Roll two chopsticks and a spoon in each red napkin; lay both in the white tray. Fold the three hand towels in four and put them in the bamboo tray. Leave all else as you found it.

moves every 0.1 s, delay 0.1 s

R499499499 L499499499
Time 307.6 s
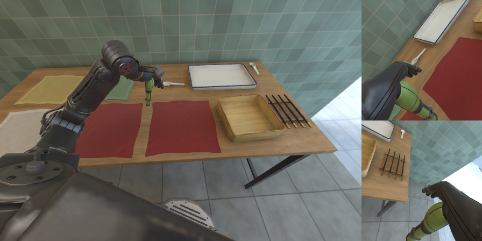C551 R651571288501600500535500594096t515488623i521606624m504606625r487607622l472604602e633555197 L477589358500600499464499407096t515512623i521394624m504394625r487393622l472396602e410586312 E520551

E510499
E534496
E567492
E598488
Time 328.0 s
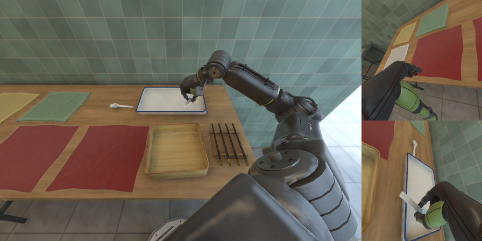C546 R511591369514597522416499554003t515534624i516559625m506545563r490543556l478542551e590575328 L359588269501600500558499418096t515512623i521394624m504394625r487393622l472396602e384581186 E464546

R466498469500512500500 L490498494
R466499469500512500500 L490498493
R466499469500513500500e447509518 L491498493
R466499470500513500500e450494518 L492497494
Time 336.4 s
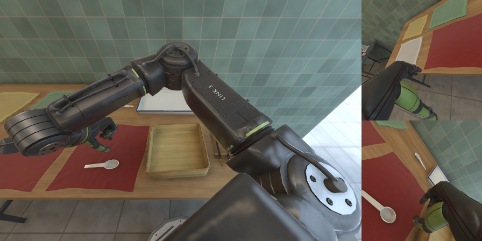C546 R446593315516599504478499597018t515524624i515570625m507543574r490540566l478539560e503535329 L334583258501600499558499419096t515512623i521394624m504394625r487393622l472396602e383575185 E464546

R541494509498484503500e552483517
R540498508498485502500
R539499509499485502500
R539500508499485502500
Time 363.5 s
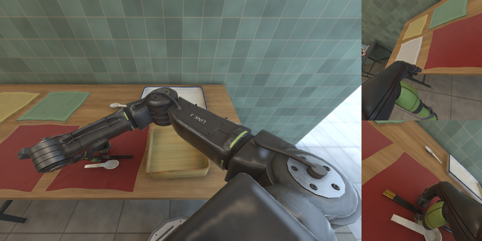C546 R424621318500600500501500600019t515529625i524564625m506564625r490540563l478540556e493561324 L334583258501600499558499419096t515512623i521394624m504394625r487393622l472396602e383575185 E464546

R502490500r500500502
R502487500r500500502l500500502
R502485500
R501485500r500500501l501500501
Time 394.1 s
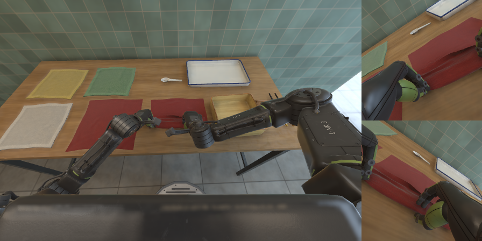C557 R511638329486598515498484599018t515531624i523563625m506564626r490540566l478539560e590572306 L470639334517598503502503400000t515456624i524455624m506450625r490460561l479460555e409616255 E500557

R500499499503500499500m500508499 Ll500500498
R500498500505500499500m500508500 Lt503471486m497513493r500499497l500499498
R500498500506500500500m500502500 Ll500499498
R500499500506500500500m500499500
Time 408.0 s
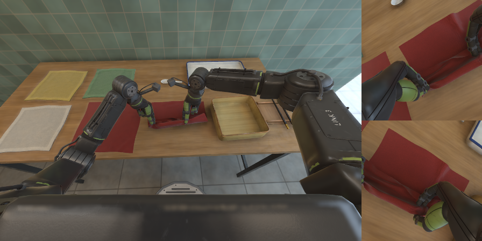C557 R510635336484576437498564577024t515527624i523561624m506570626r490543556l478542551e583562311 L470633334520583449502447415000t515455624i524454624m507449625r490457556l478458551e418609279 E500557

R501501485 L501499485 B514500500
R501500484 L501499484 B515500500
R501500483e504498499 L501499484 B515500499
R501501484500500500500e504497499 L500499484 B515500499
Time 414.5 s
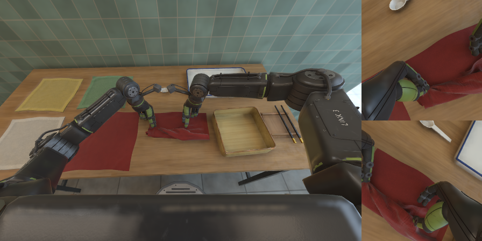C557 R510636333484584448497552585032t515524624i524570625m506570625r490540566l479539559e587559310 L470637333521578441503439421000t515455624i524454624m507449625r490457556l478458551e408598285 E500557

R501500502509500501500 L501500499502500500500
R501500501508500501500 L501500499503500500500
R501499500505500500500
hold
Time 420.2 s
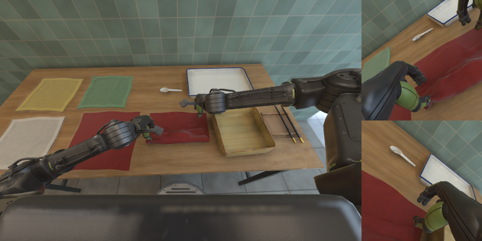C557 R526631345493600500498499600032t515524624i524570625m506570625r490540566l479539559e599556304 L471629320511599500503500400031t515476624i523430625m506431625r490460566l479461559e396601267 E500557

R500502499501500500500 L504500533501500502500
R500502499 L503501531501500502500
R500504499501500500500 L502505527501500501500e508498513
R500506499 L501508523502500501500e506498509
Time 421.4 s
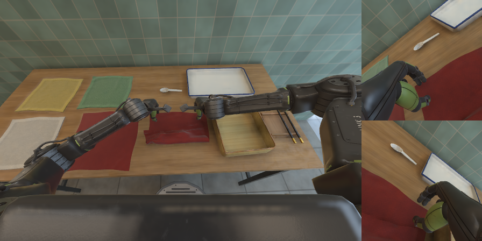C557 R526636345492600503498497600032t515524624i524570625m506570625r490540566l479539559e599560304 L473635345506600503503503400031t515476624i523430625m506431625r490460566l479461559e405602278 E500557

R500502499t500503500i500499500 L500501501
R500505498500500499500t501507499i500497500m500498500r500500498l500500499 L500504502
R500506498t500502500i500499500m500499500r500500499l501500500 L501506501
R500505498t500506499i500497500m500496500r500500498l500500499e499500501 L500506501
R501505498t499497500i500501500m500500501r500500501l500500501 L500505502
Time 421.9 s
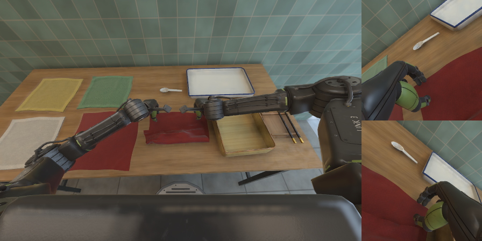C557 R526638345493600503498497600026t516528624i524568625m506569625r490540565l479539559e598561304 L473637346507600503503503400031t515476624i523430625m506431625r490460566l479461559e406602278 E500557

R500504499500499500500i500501500 L500504502
R500503499 L500503500
Rt500498501
L500499499
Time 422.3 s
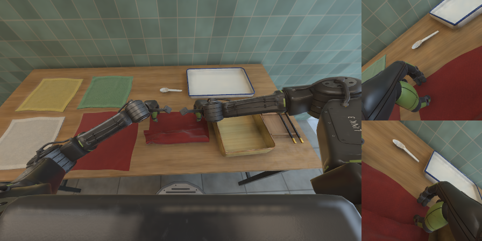C557 R526640345493600502497497600028t515526624i524569625m506569626r490540566l479539560e598561304 L473639347507600503503503400031t515476624i523430625m506431625r490460566l479461559e406603277 E500557

hold
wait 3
R500501499 L500500499
R500502499 L500502499
R500502499 L500502499500501500500
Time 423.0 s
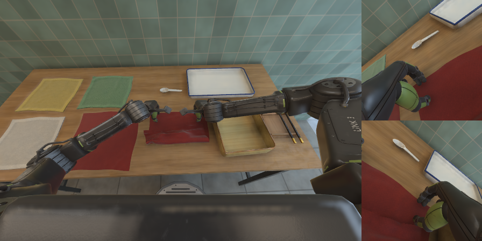C557 R526641345493600502497497600029t515525625i524569625m506569626r490540566l479539560e598562304 L473639347507600503503503400031t515476624i523430625m506431625r490460566l479461559e406603277 E500557

R500502499 L501502499
R500502499
hold
hold
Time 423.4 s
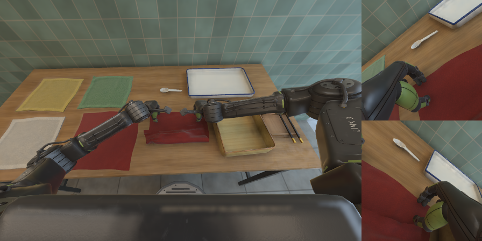C557 R526641345493600502497497600029t515525625i524569625m506569626r490540566l479539560e598562305 L473639347507600503502503400031t514476624i523430625m506431625r490460566l479461559e406603278 E500557

Lt501499500
Rt501500500
R500502499
Lt502499500
hold
Rt500505500i500496500m500494500 L500502499t501496500i500504500m500504500
R500502498 L500502498
R500502497t500506500i500496500m500494500 Li500504500m500504500
R501502497t501505500i500495500m500494500 L500502497t500496500i500505500m500504500
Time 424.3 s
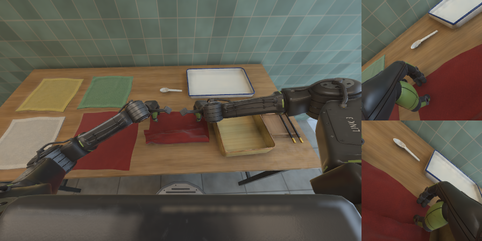C557 R525641345493600502497498600023t514527625i524566625m506564626r490540566l479539560e598562305 L473640347507600503502502400025t515474624i523433625m506434625r490460566l479461559e406603278 E500557

R501502498t501505500m500494500 Lm500504500
R501502498t501506500i500495500m500494500 L500502497t500497500i500505500m500505500
R501501497t500506500i500495500m500494500 Lt500497500i500505500m500505500
Rt500506499i500495500m500494499 L499502497t500497500i500505500m500505500
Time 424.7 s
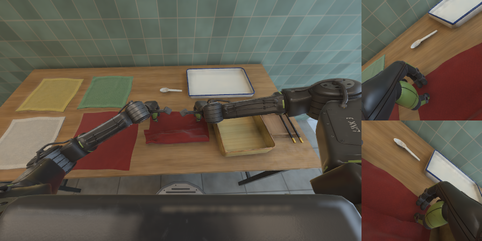C557 R525641344493600502496498600012t515532625i524561625m506557626r490540566l479539560e598562304 L473640346507600503502503400017t515470624i523439625m506439625r490460566l479461559e406603277 E500557

R500502498t500506499i500495500m500494499 L499502497t500496500i500505500m500505500
R500502497t500506500i500495500m500494500 L500502497t500496500i500505500m500505500
R501501497i500495500m500495500 L500501497t500496500i500505500m500505500
R501502497t500505500i500494500 L500502497t500496500i500506500m500505500
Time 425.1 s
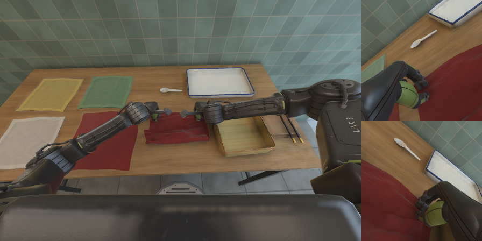C557 R525641343493600503497497600000t515538625i524554626m507550626r490540566l479539560e598563304 L473640346507600503502503400007t515467624i523445626m507445625r490460566l479461559e406603277 E500557

Rt500508499i500494499m499499499 L500502497t500496500i500506499m500505500
Rt501510497i499496499m499495498 Lt500496500i500505498m500505500
R501502497t502523491i497491496m498488494r500501498l500500498 Lt500495500i500503499
Rt504535483i495485493m498481490r500500497l501500497 Lt500495500
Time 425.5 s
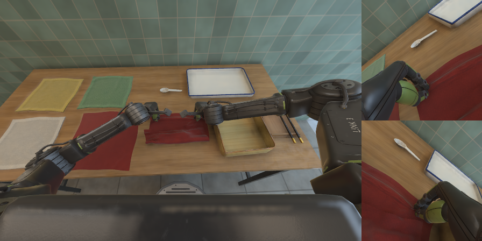C557 R526641343493600503497497600000t515539626i525550626m506551626r490540566l479539560e598563304 L473640345507600503502503400000t515463624i524452625m507451625r490460566l479461559e406603276 E500557

Rt505538480i495484492m499482489r500500497 L500503498t500494500
Rr500500497l501501497 Lt500492500
Ri497483491r500500497 Lt501490497i499502499m499505498r500499499
Rr500500497l500500498 Lt502477490i497509496m498511494r500500497l500500498
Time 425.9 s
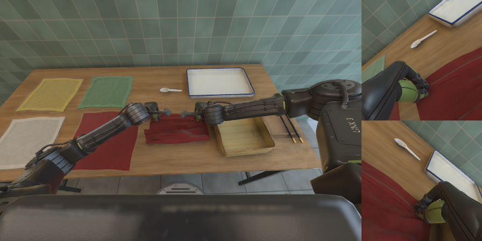C557 R526641343493600503497497600000t516540625i523550626m506546625r490540562l479540556e598563304 L473639345507600503502503400000t515460626i524452625m507452626r490460566l479461559e406603277 E500557

Rr500500497l500500498 Lt504464482i494516492m497516490
Ri496484492l500500498 Lt504463481i493517492m497517490r500500497l501500497
R500499497499501500500r500501497l500501498 L500500497m497516490r500500497
R500494494l500501498 L500497495499499500500r500500497l501499498
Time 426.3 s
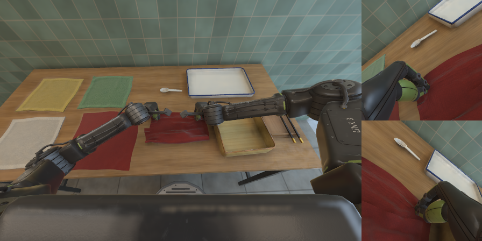C557 R526641343493600503497497600000t517542625i522547624m506546625r490540559l479540554e599563304 L473640345507600503502503400000t516455624i525452625m506454625r490460563l479461557e406603276 E500557

R500490493498500500500m498485490 L500493493498499500500r500500497l500500498
R500488492r499501499l500501499 L500490492r500500497l500500498
R499488490498500500500 L500489491498500499500r500499497l500500498
R500488490498501500500t504532482m498490493r500501499 L501488490498500499500l500499498
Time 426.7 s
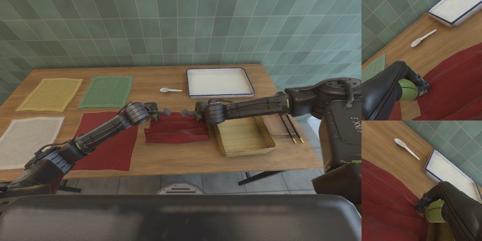C557 R526638340493600500497500600000t516545624i523550625m505541622r490541557l478541552e600561303 L473637342507600501503501400000t515455624i525454624m506455625r490460560l479460554e405603276 E500557

R500487490498500500500r500502499 L501488489498500499500r500499498l500499498
R500488488497500501500 L501488488498500499500r500499498
R501490487t499499500i500498499m501511504r500499503l501499503 L501489487497500499500t500502500i499496501m501495501r500499501l500500501
R501491486498500501500r500498506l501498504e502493499 L500490486r500500505l501501504
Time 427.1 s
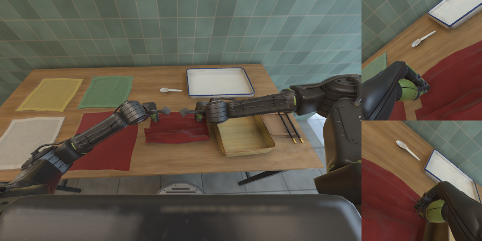C557 R526633334492600496498504600000t516547623i524551626m505538620r490543556l478542551e602558302 L474632337509600497503497400000t515455624i525453625m506455625r490459557l478459552e404602276 E500557

R501494486497500500500t500505498i498494498m501508503r500498506l501498505 L500493485498500500500r500501506l501501505
R501496486t501518492i496488495m500499499r500501498l500501498 L501496484497500500500t500493498i498504499m500501499
R500497485498500500500t500513494i497490496m500500501r500500497l500500498 L501497485t500494497i499503498m499501499r499499498l500499498
R500498485498500500500t499504498i498495498m500504503r500501497l500501498 L501498485498500500500t500499499i500502499m499499500r499499498l500499498
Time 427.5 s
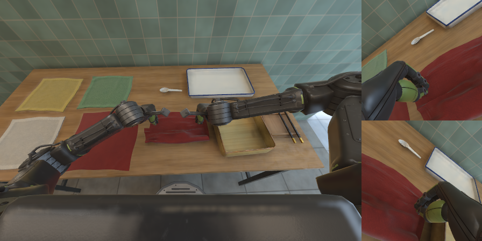C557 R526630329492599493498506600000t517547623i525552626m506543621r490541561l479540555e602556302 L474630331509599494503494400000t516457625i524449626m506451625r491460563l479460557e403602275 E500557

R501498485498500500500t498498500i499498499m500506503r500501498l500501498 L501498484498500500500i500501499r499500500l500501500
R501498485498500500500m500507503r500501500l500501500 L501498485498500500500t500498499r500500502l500501502
R500499486t498500499m500506503r500500502l500499501 L501498486498500500500
R500499487499500500500r500499503l501499502 L500499487r500500501
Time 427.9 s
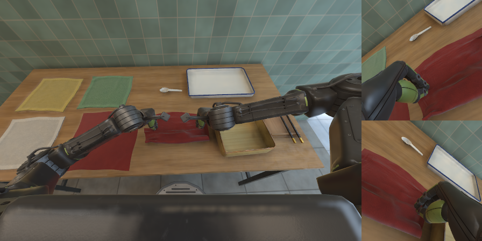C557 R526630323492599490498509600000t516546623i525553626m505544622r490542557l478541552e603557302 L474629325509599491503491400000t515458624i524451625m505451624r490459562l478460556e403603274 E500557

R500499491 L500499490499500500500
R500499495t499499500
Rm499506503l500500501
hold
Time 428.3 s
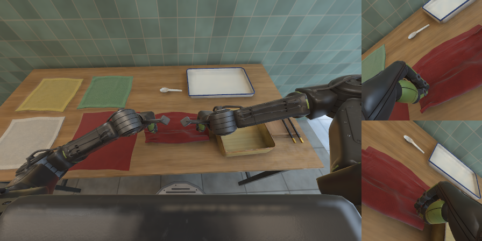C557 R526630319492599489498510599000t516546622i525553626m505544622r490541560l479540554e604558302 L474629321509599490503490401000t515458624i524451625m505451624r490459563l478460557e402603273 E500557

Lt500497498i501498500
hold
Rm500505503 Lr500500499
R500499501500498500500t499498500i500499500m499506503 L500499500500501500500t500498499i501497500m500498501
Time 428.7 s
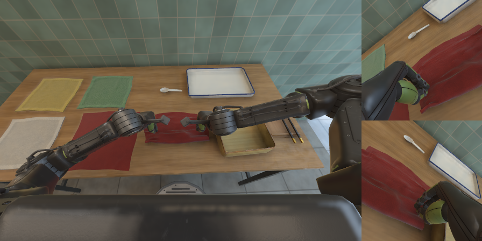C557 R526630319492599489498511599000t516546622i525553626m505545622r490541560l478540555e603558301 L474629321509599490503490401000t515458623i524451625m505451624r490459563l478460557e402603273 E500557

R500497504500494499500t499488501i501508501m499514504r500500502l500500501 L500498504501506500500t499509501i503486503m500488502r500500501l501500501
R500496507500490499500t499474502i501519502m500526504r500498503l501498503e502489499 L500497507501510501500t499522501i504475502m500478502r500500502l500500502
R499496508501488499500t500471501i501525500m500526501r500498504 L501497508501512501500t500527500i501472500m500477500r500501503l501501502
R499496508501487499500t500480500i500518499m501519500l500499503 L501497509501513501500i500481499m500481500r500500502l500500502
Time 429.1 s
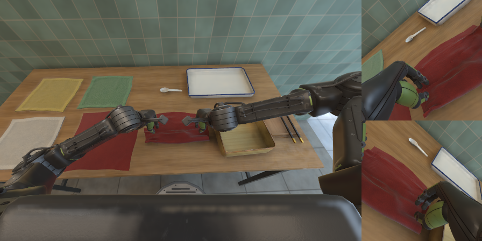C557 R526629322494599489487510599023t515528624i526566628m504565626r490540563l479539557e604555301 L474628323507599490493490401023t514473624i527435628m505435626r490460564l478461558e401601273 E500557

R499496508501486499500i498509498r500500502 L500497509502513501500t500509499i498490498r500500502
R499497509501486499500t500498500m501503499 L501497509502514501500t500502500i498497499m500496500l500500501
R499497509501485500500r500501501 L501497510501515500500
R499497510502485500500m501500500 L501498510501515500500i499500500e493488505
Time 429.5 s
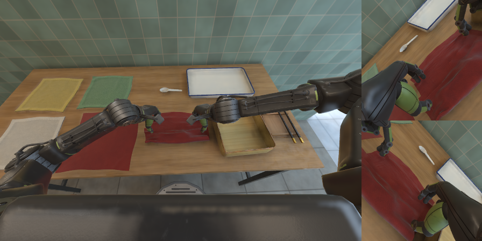C557 R525628326498599490467509594050t515514624i524579626m505579625r490540565l478539559e606552300 L474627328503599490472492404050t515486624i525421626m505421626r490460566l478461560e399598275 E500557

R499498510502485499500t500501501i499499500m501500500 L500498511502515500500m501500500e494489505
R499499510501484499500 L501499511502516501500t500499501i499501500
R499499510501483499500e498489501 L501499510502516500500
R499499510501483500500e496488502 L501499510502516500500
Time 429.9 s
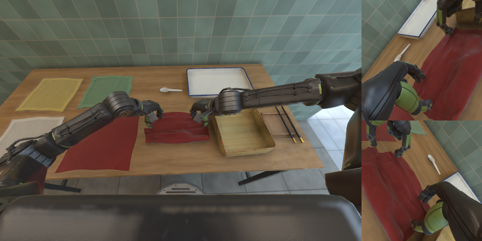C557 R525627331500600492445507583049t515515625i523578625m506579625r490540566l478539559e607548299 L475627333501600492450493414050t515486624i524421626m506421626r490460566l478461560e397594277 E500557

R498500509501484500500e495490503 L500499510502516500500
R499500509501484500500e495490503 L501500510502516500500
R499502509501484500500e491489505 L501502510502516500500
R499504509502484500500e492491505 L501503510502516500500
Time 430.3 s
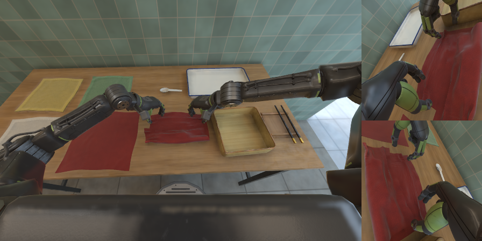C557 R524628336502600494424505565048t515515625i523578625m506579625r490540566l478539559e604542301 L475628338499600495428495431049t515485625i523421626m506421626r490460566l478461560e396590280 E500557

R499504509502484500500e492497505 L501504510502515499500
R499505508501484501500e495507504 L501505510502515499500
R499507508501485501500e499514502 L501506508502515500500
R498507507501485501500e499520502 L501505508502514500500
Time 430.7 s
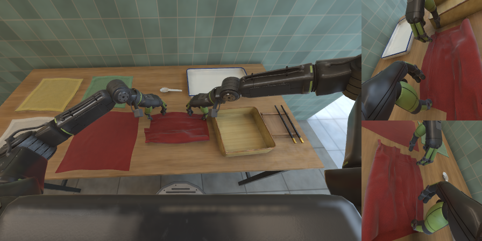C557 R524630340502600497412503548048t515515625i523578625m506579625r490540566l478539559e603542302 L475630343499600497415498447049t515485625i523421626m506421626r490460566l478461560e398590282 E500557

R498507506501486501500 L501507507501513499500
R499507506501487501500 L500506508501512499500
R499507505501487501500 L501506507501512500500
R498505504501489501500 L501505505501510500500
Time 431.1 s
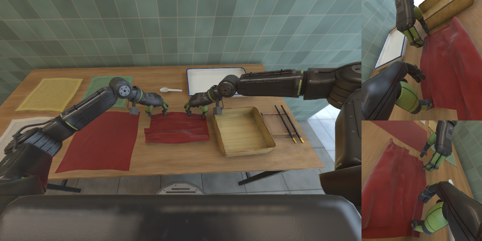C557 R523634344501600499405501530048t515515625i523578625m506579625r490540566l478539559e602550303 L476633346500600499406499465049t515485625i523421626m506421626r490460566l478461560e400590285 E500557

R499502502
R500500499
hold
R500499499500500500500
